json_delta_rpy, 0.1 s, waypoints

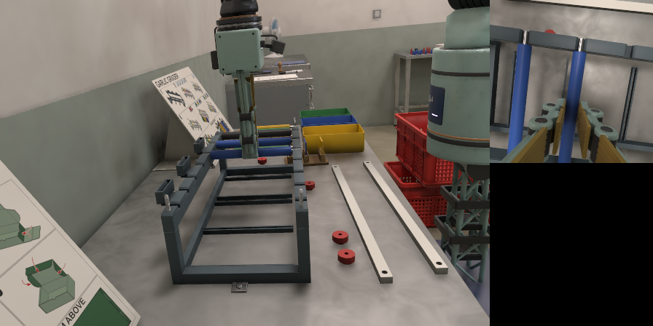R 693 507 136, 0 0 -100, 0 100 0, 19. Base. Camera 599 1302 372, 13 -94 -32, -99 -10 -9

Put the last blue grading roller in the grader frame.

{"arm": {"position": {"x": -0.1, "y": -0.2, "z": -0.7}, "rotation": {"roll": 0.4, "pitch": -0.1, "yaw": -0.1}, "grip": 0.18}, "base": {"forward": 0.5, "left": 0.0, "turn_left": 0.0}}
